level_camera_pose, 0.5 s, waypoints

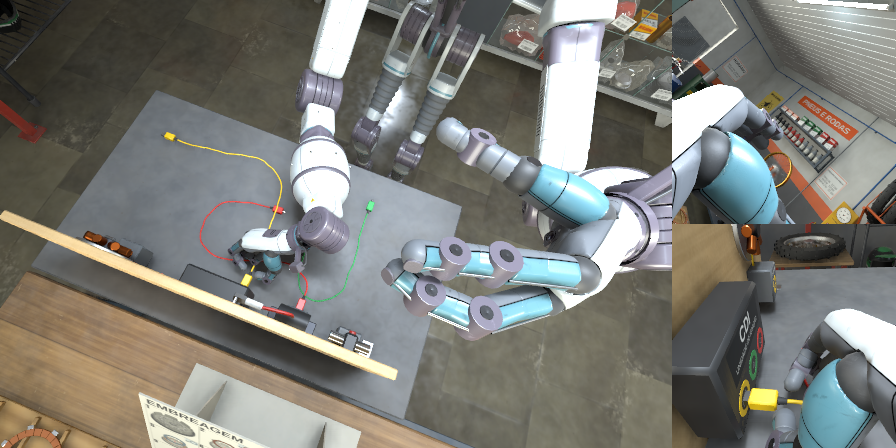R -137 889 182, -30 83 -47, -85 0 53, 10, tips 25 37 133, 26 80 135, 9 54 92. L 97 229 110, -91 -6 40, 37 30 88, 119, tips 21 13 152, 30 -130 154, 6 -130 154. Camera 935, 8 94 34, 100 -8 0
R466722296470583453415500553010t500500500i500500500m500500500 L524557278409494540537530588119t500500500i500500500m500500500

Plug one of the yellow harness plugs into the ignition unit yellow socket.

R466722295470583453415500553003t500504500i501492500
